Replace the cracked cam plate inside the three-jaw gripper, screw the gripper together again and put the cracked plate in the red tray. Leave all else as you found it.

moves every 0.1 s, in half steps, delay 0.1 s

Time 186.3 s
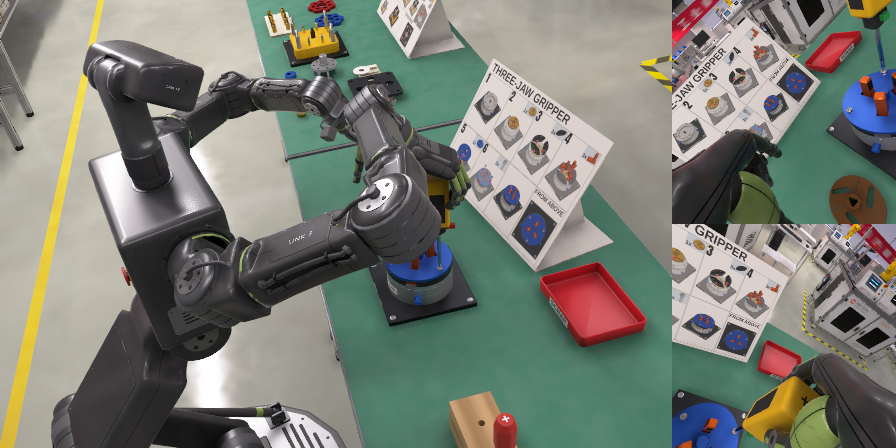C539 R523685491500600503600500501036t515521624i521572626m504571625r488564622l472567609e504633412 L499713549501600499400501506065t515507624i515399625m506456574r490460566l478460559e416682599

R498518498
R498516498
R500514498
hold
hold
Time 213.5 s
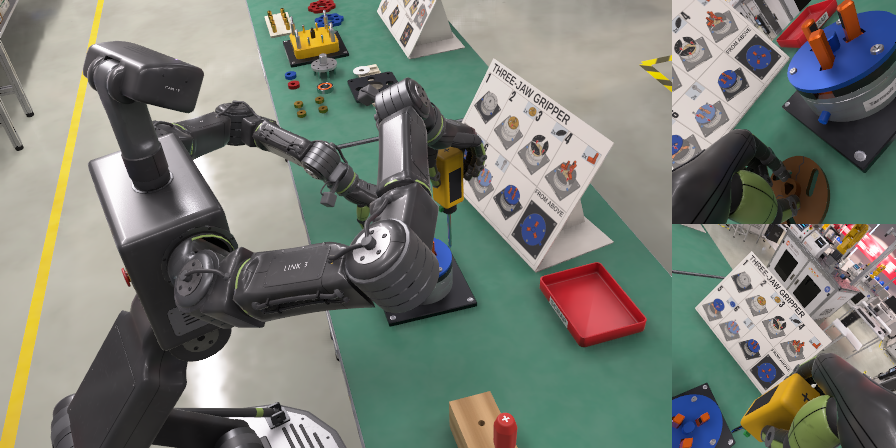C539 R529673491503600503575496566035t520522624i520573626m503571625r487565621l472567609e501638398 L495745538501600499400501505006t515469625i516438626m506456572r490460564l479461557e415698595

L502462502m500500497r500500497l500500498
L517442513500496500500i503523491m500500497r500500497l500500498
R496494499 L536434527500490500500e525464501
L560444543500482500500t506476491m500500497r500499497l500499498e534466495
L575460556500478500500e538476488
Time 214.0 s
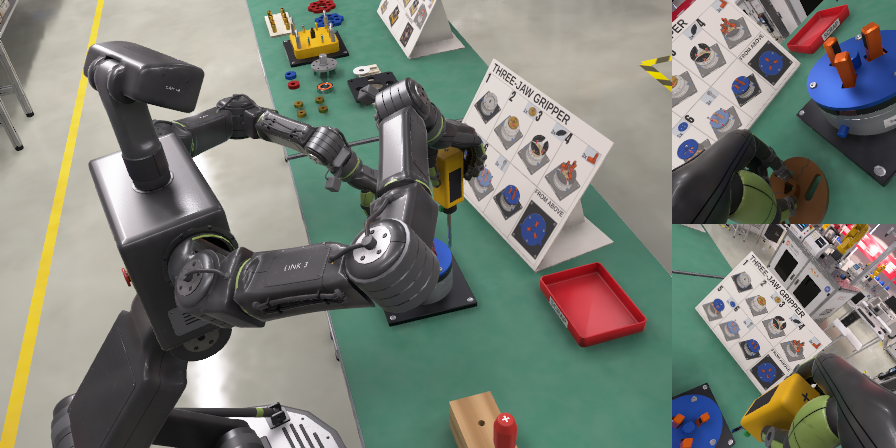C539 R528673491503600503575496566035t520522624i520573626m503571625r487565621l472567609e501638398 L501734542500600499400500500006t513468624i515438626m507456567r490460559l479460553e420691595

L582470563500478500500m500500497l500499498e541482483
L585470564502476498500e543482481
L584466562502476498500m500499498r500499499l500499499e548480476
L575468558502478498500e548478474
L546478535502486498500e531488481
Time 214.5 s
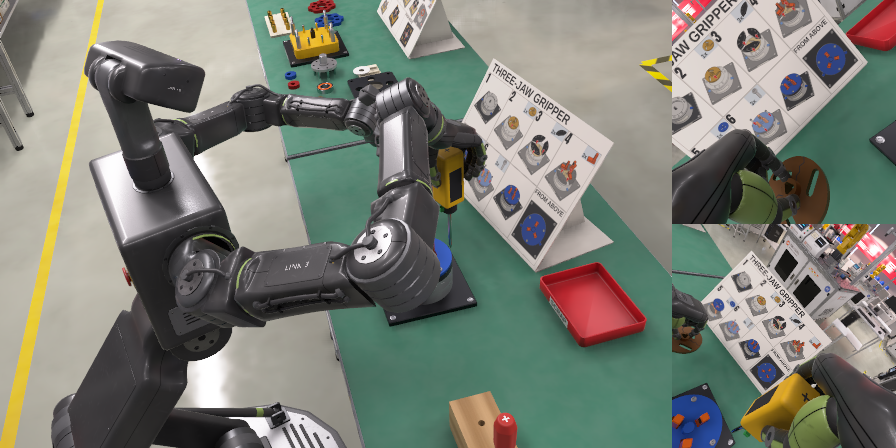C539 R529673491503600503575496566035t520522624i520573626m503571625r487565621l472567609e501638398 L524727559500600499402500479006t515468625i515438626m507456563r490459557l478459551e432686589

L515490511r499499499
hold
hold
hold
hold
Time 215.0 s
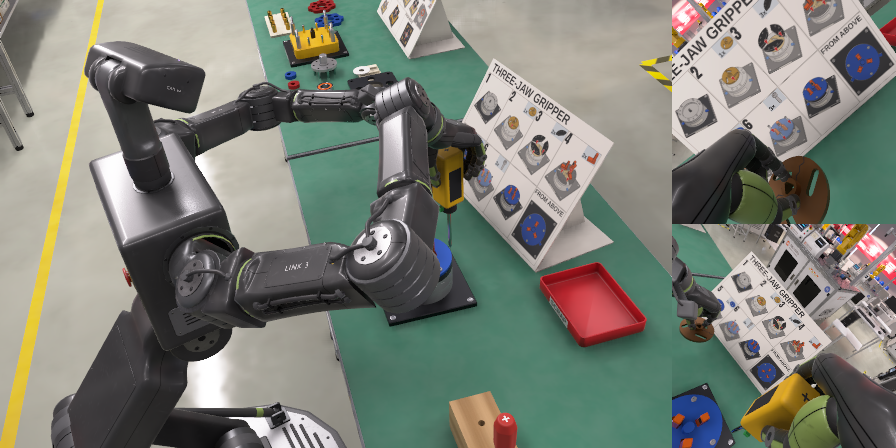C539 R528673491503600503575496566035t520522624i520573626m503571625r487565621l472567609e501638398 L528725562501600500403501475007t515468625i515438626m507455563r490458556l478458551e433686588

L496496501
L496496501
hold
hold
B500499497
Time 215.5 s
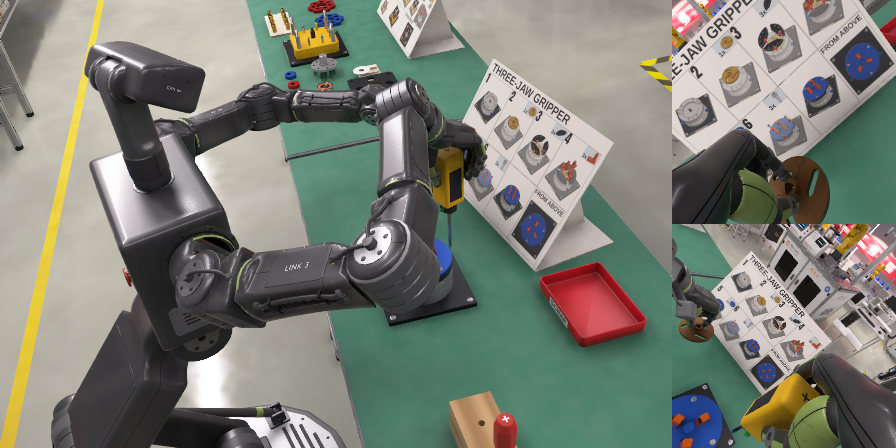C539 R529673491503600503575496566035t520522624i520573626m503571625r487565621l472567609e501638398 L528725562501600500403501475007t515468625i515438626m507455563r490458556l478458551e433686588

B501497487
Rt500539484i501474492m501486495 B503495472
B504492457
B505489446
B505487437
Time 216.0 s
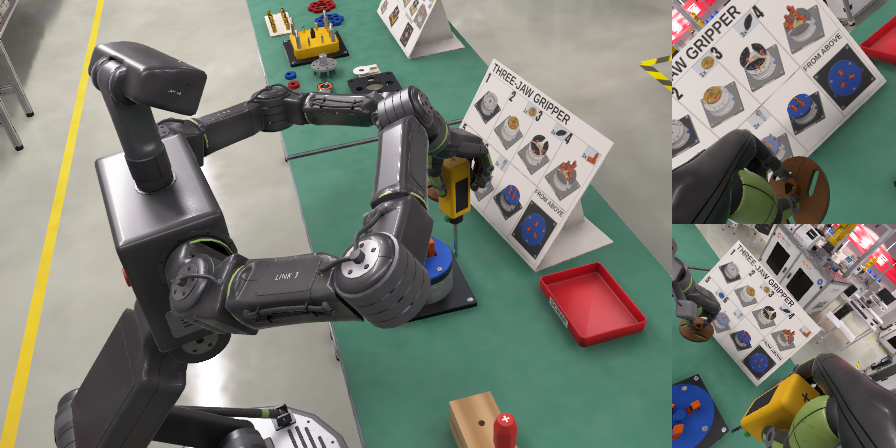C539 R532673477503600502581496558035t518522624i521573626m504571626r487565621l472567609e494638384 L538726548501600500401501484007t515468625i515438626m507455563r490458556l478458551e450686581

B505485430
L498494498500500500500 B506485427
Rt503540484 B506485427
B505486430
B505487437
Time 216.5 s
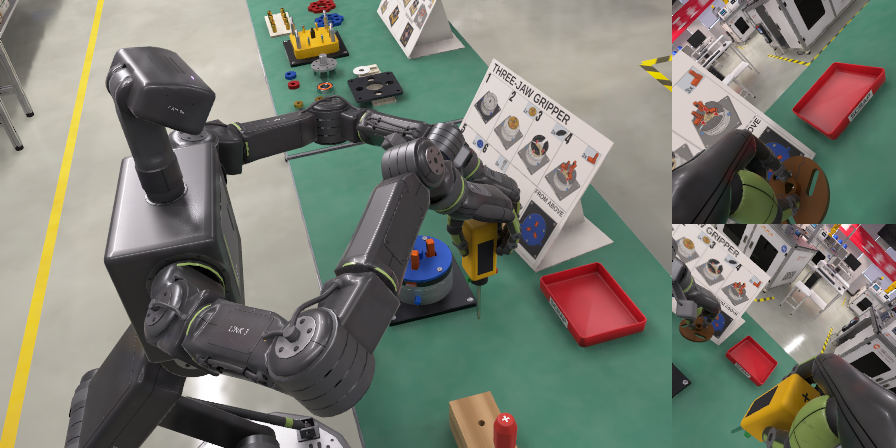C539 R535673436503600501594496535035t518522624i521573626m504572626r487565621l472567609e473638356 L559726503500600500401500511007t515468625i515438626m507455563r490458556l478458551e483686559

L494494501 B504489447
B503491459
B502494472
Rt504540484 Lt502476491i504524490r500499500 B502498487
hold
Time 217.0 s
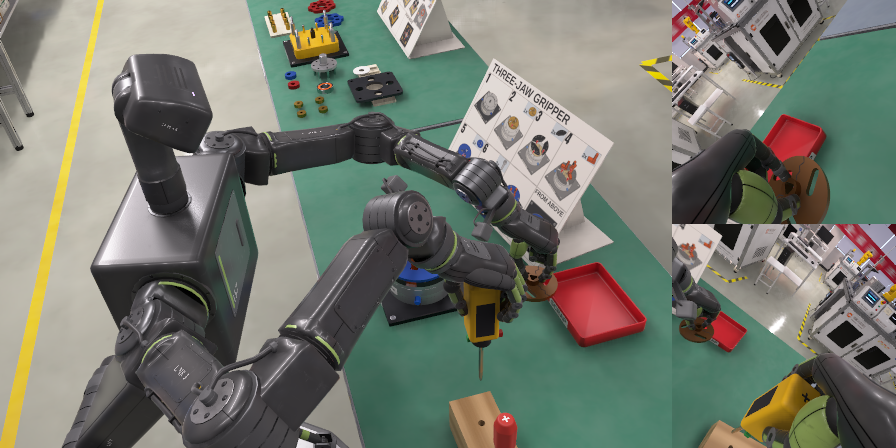C539 R530673411504600501598496519035t518522624i521573626m504572626r487565621l472567609e460638345 L565725474500600500404500526007t515468625i515438626m507455563r490458556l478458551e497686544

hold
hold
hold
hold
hold
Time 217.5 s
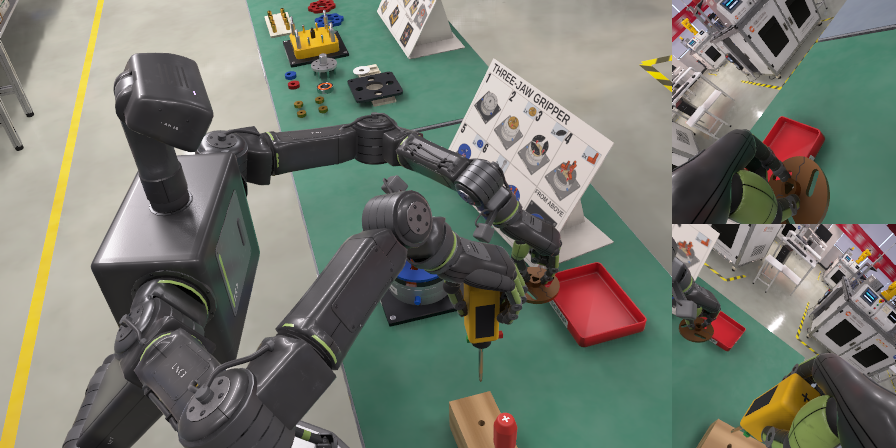C539 R531673412504600501598496519035t519522624i521573626m504571626r487565621l472567609e461638345 L565726475500600499403501526007t515468625i515438626m507455563r490457556l478458551e497686544

hold
Rt504540484
hold
L500496502
L526502505500494498500
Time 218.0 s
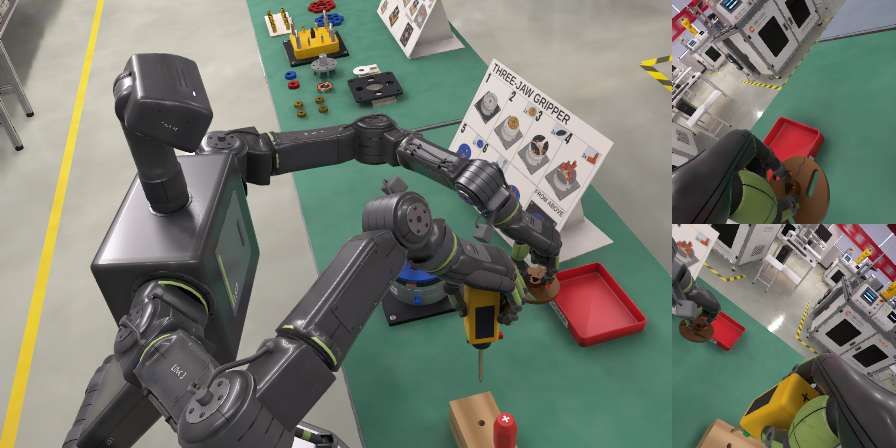C539 R531673412504600501598496519035t520522624i521573626m504571626r487565621l472567609e461638345 L565726475500600499404501526007t515468625i516438626m507455563r490457556l478458551e497686544

L557512511498486498500
L576516513498482498500
L582518514500482498500
L581516514499482496500
L578514512497482496500
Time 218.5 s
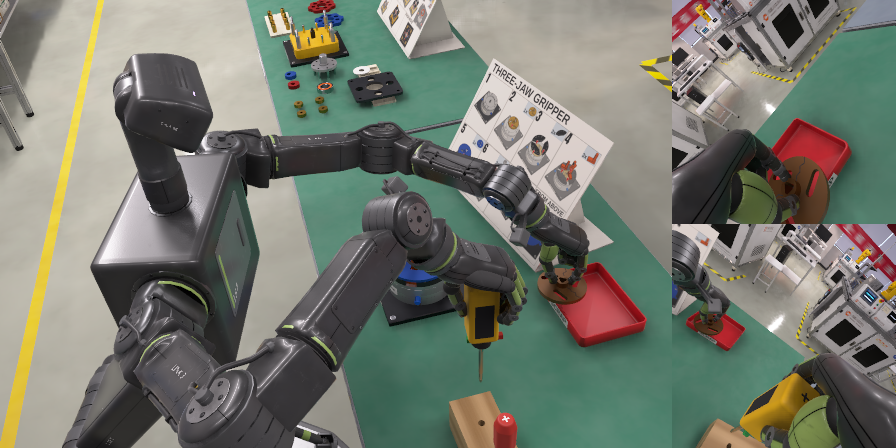C539 R531673412504600501598496519035t520522624i521573626m504571626r487565621l472567609e461638345 L583731477501600499401501513006t515468625i516438626m507455563r490457556l478458551e501687531

L551506510499488496500
L517498505
hold
hold
hold
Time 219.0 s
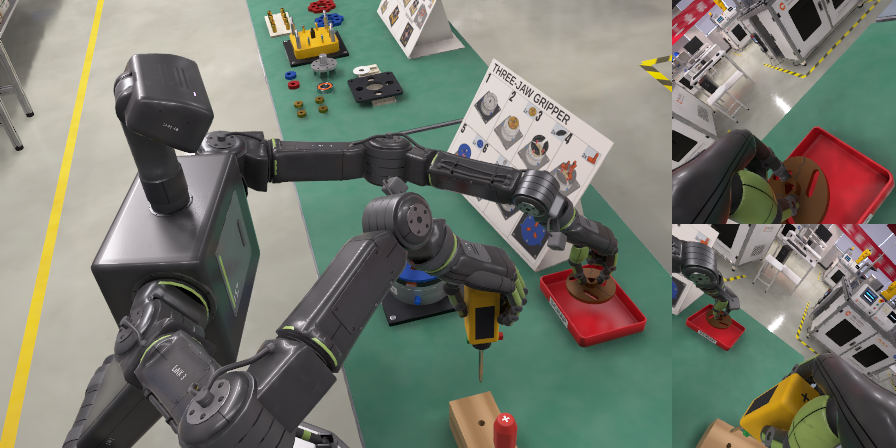C539 R531673412504600501598496519035t520522624i521573626m504571626r487565621l472567609e460638345 L592733478503600498400503506006t515468625i516438626m507455563r490457556l478458551e502686525

hold
L498514492498496500500
L497532484498494500500
L495540487
L498534498
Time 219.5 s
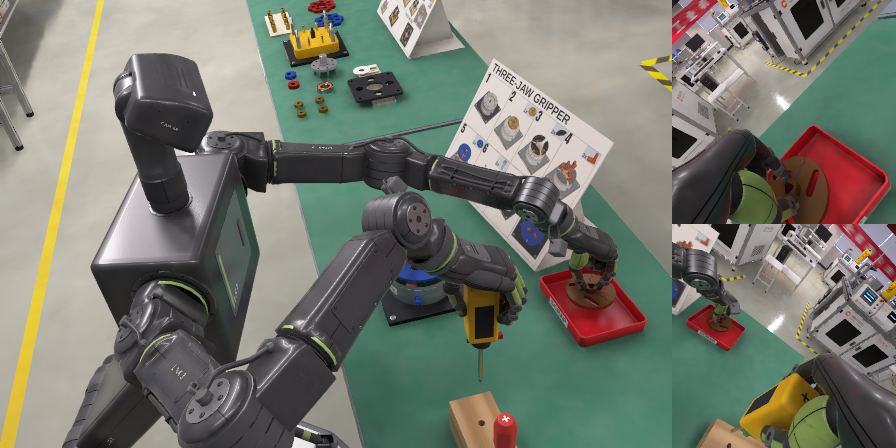C539 R531673412504600501598496519035t520522624i521573626m504571626r487565621l472567609e460638345 L592738476502600497400502504006t515468625i516438626m507455563r490457556l478458551e502689522

L496526503
L496516503
hold
hold
hold
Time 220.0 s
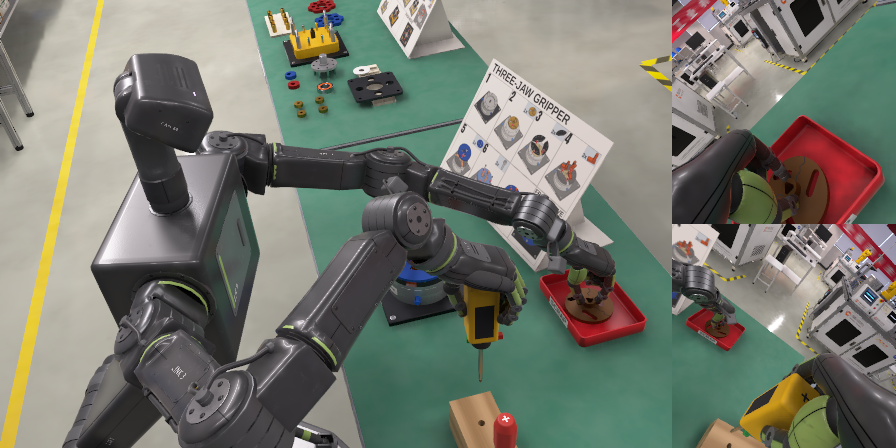C539 R531673412504600501598496519035t520522624i521573626m504571626r487565621l472567609e460638345 L592744476502600497400502504006t515468625i516438626m507455563r490457556l478458551e501691521

hold
hold
hold
hold
L496494503
hold
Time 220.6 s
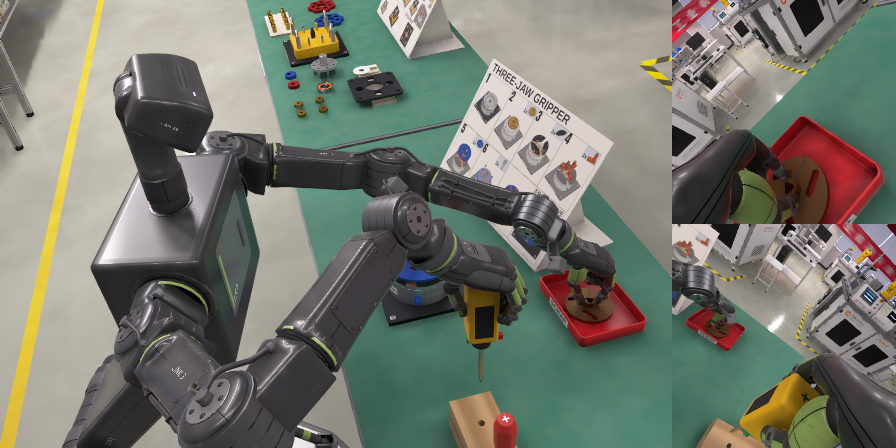C539 R531673412504600501598496519035t520522624i521573626m504571626r487565621l472567609e460638345 L592744476502600497400503504006t515468625i516438626m507455563r490457556l478458551e501691521

hold
hold
R496524478 Lt502488497i502513496
R495552458498502500500 Lt499500500i500501500
R497560466 L498490500t500502500i500498500
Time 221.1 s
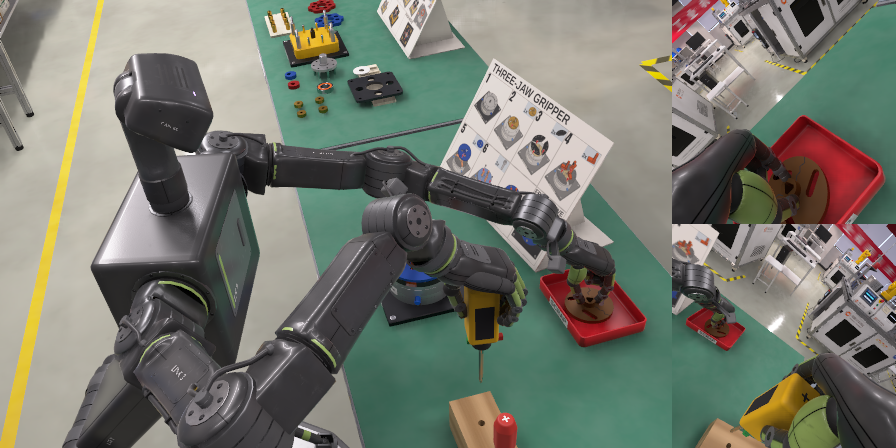C539 R531677409504600500598496519035t520522624i521573626m504571626r487565621l472567609e458642342 L592744477502600497400503504007t515469625i516438626m507455563r490457556l478458551e501691521

R498546488 L498482500t500503500i500496500e505486497
R496526503 L496468503t501509499i500490499m500500502r500501502l500501501
Rt504540484i498474492m501485494 L495456505t501520499i500479499m500503504r500500504l500500503
L485438507t500526500i499475500m500502508r500501504l500501503
L470428512t500519500m500501507r500503504l501502506
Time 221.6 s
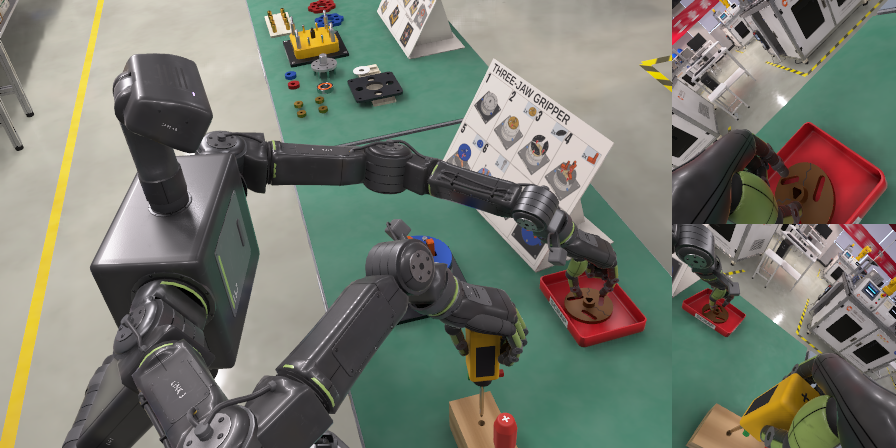C539 R530686406503600500598497518035t522522624i520573626m504570625r487565621l472567609e458645340 L592736477503600497400503504030t515484624i515421625m507457566r490458559l478459553e502687524

L443442530m500499506r500502504
Rt499539484m501487495 L415466544500500502500m500499504r500502504l500500503e475498597
L400482551r500500502l500500502e466502601
L398484550r500500502e460500594
Rt497539484 L400484549
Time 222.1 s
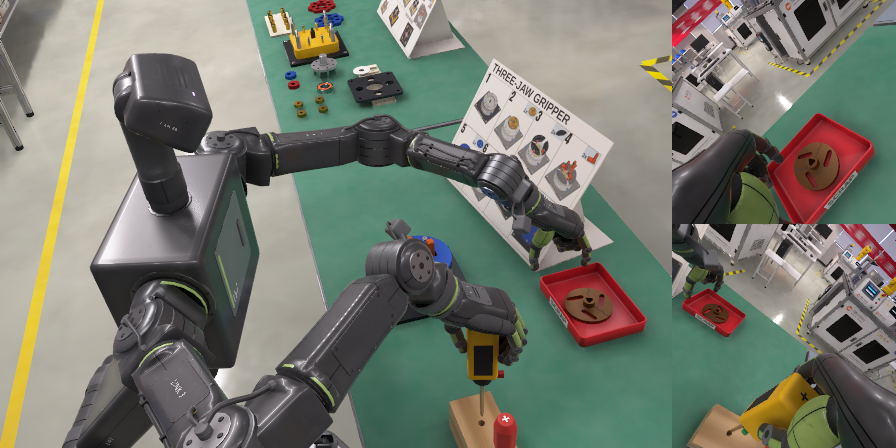C539 R530686406503600500598497518034t524522624i519573626m504570625r487565621l472567609e458645340 L573725486503600498400503504051t515498625i515408626m507457574r490460564l478461559e495685549

L407484546r500499502l501500501
L441490529
hold
hold
hold
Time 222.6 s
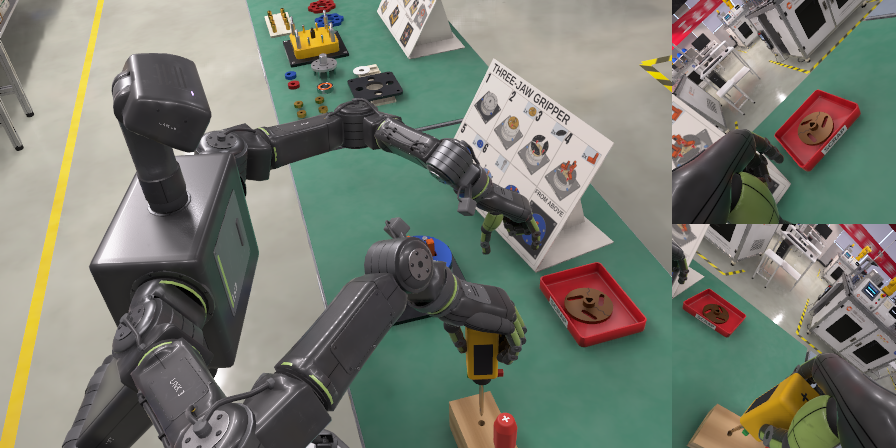C539 R530686406503600500598497518034t522522624i519573626m504570625r487565621l472567609e458645340 L558722494503600498400503504051t515498625i515408626m507456574r490459566l479461560e488685559

hold
Rt497539484
R496494501
hold
hold
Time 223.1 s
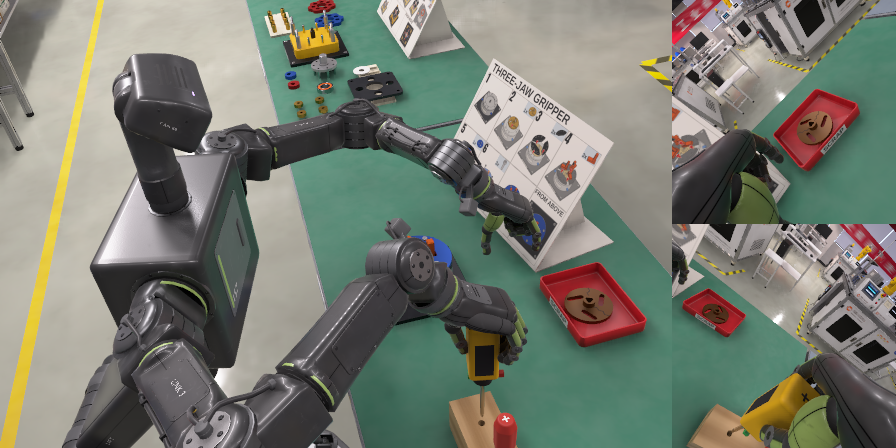C539 R530686406503600500598497518035t520522624i519573626m504571625r487565621l472567609e458645340 L558722493502600498400502504051t515498625i515408626m507456574r490459566l479461560e488685559

R498500498502484500500
R499504496502470500500
R501508494502468500500
R499512496502472502500
R498524498500482502500
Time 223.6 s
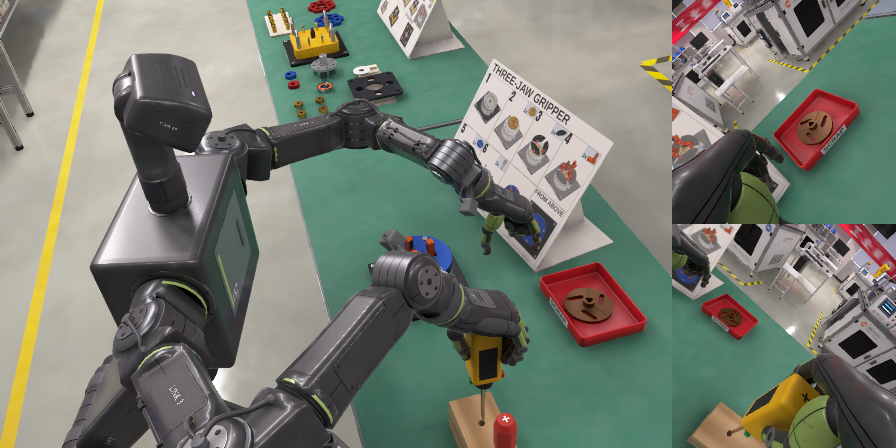C539 R531688406503600502593496537035t519522624i519573626m504571625r487565621l472567609e457649338 L558722493502600498400502504051t515498625i515408626m507456574r490459566l479461560e488685559

R498536500500494500500e499512496
R496552501e499512496
R496562501
R498552500
R498534500
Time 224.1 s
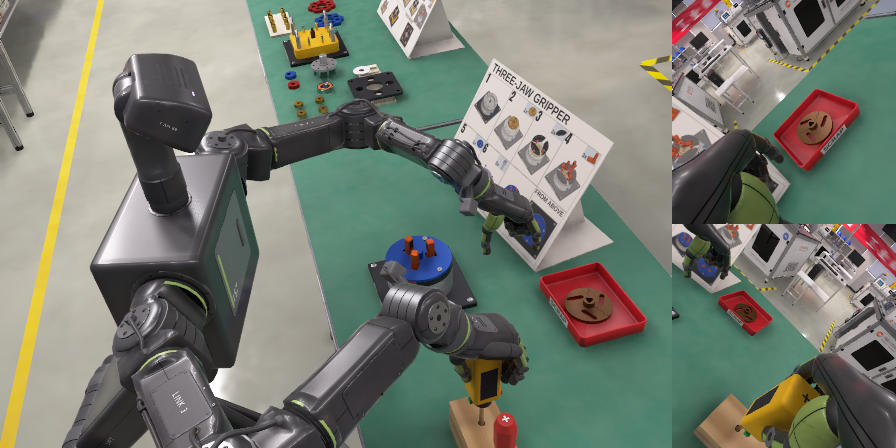C539 R531702405502600502591497542035t519522624i519573626m504571625r487565621l472567609e457654337 L558722493502600498400502504051t515498625i515408626m507456574r490459566l479461560e489685559

R498514500
hold
hold
hold
hold
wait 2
